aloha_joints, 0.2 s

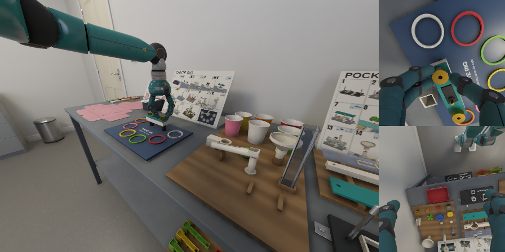R joints 99 104 -54 124 124 -106 -39, 285 -332 370, 0 0 -100, 0 100 0, 126, tips 0 -75 146, 12 74 147, -12 74 147. L joints 51 81 -46 77 -91 83 169, 456 530 88, 0 0 -100, -96 30 0, 23, tips 0 20 145, 12 -19 147, -12 -20 147. Torso joints 480. Base. Head 46 24. Camera 172 66 269, 64 66 -41, 72 -70 0
[0.886, 1.417, -0.809, 1.336, -1.589, 1.446, 2.953, 0.18, 0.000, 0.020, 0.145, 0.012, -0.019, 0.147, -0.012, -0.020, 0.147, 1.727, 1.807, -0.950, 2.170, 2.172, -1.858, -0.678, 1.00, 0.000, -0.075, 0.146, 0.012, 0.074, 0.147, -0.012, 0.074, 0.147, 0.480, 0.000, 0.000, 0.000, 0.800, 0.419]

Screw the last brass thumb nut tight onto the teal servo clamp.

[0.886, 1.417, -0.809, 1.336, -1.589, 1.446, 2.952, 0.11, 0.000, 0.014, 0.145, 0.012, -0.019, 0.147, -0.012, -0.013, 0.146, 1.727, 1.807, -0.950, 2.170, 2.172, -1.858, -0.678, 1.00, 0.000, -0.075, 0.146, 0.012, 0.074, 0.147, -0.012, 0.074, 0.147, 0.480, 0.000, 0.000, 0.000, 0.800, 0.419]
